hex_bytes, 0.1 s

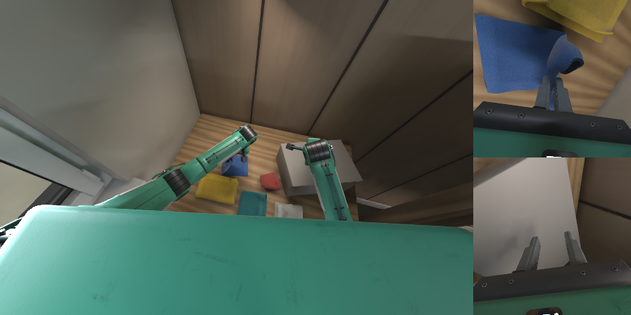R 342 618 411, 32 80 51, 7 -55 83, 40. L -32 744 467, -39 92 2, -92 -39 4, 8. Base. Head 3 58. Camera 1637, 0 85 53, 100 0 0

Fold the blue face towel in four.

800800800800800800A20801781816798803801F3D800800800800800
